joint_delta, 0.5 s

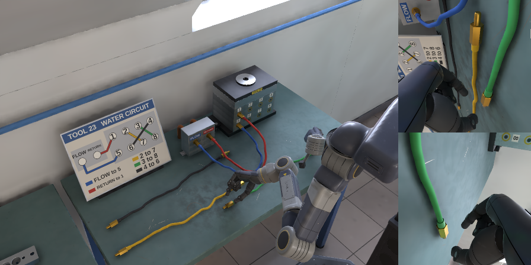R joints -4 14 -51 91 -48 -115 21, 380 -144 50, -17 -80 -57, 99 -12 -12, 19, tips 15 23 124, 15 71 126, 6 43 74, -10 41 66, -22 39 59. L joints 95 34 -127 112 -32 -88 16, 380 358 49, -7 82 -57, -99 0 12, 19, tips 15 -23 124, 15 -70 125, 6 -44 74, -10 -40 66, -22 -39 60. Torso joints 657. Base. Camera -323 1006 1220, 61 -43 -67, -58 -82 0

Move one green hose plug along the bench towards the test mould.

R495488504438514542563499t500499500i500500500m500500500l500500499 L444539471438521509607500t500500500i500500500m500500500r500500500l500500500 B500500500
